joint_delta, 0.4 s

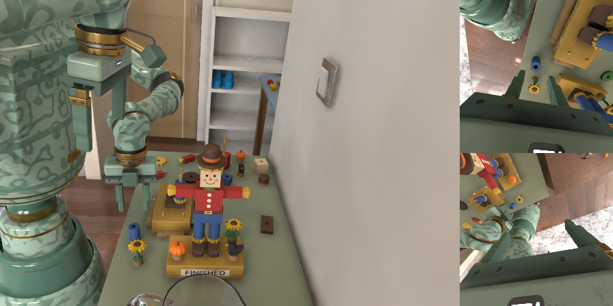R joints 124 57 -94 121 -107 125 -159, 361 -243 394, -9 0 -100, 0 -100 0, 110. L joints 68 0 -88 97 98 -113 59, 338 -87 116, 1 -5 -100, 96 28 0, 45. Torso joints 340. Base. Camera 604 -717 635, -7 88 -48, 99 12 8

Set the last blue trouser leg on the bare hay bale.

L458481477431447529444500 B500500500
